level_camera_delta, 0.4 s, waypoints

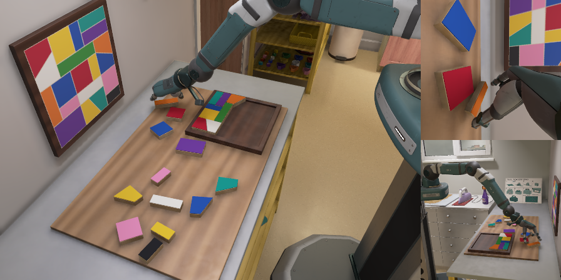R -155 694 1009, -8 78 62, -99 -1 -12, 61, tips 15 -6 124, 15 96 127, 7 43 74. Base. Camera 746, 0 66 75, 100 0 0

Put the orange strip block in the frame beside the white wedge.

R500517500502499499501t500500500i500504499m500500500 B500500500
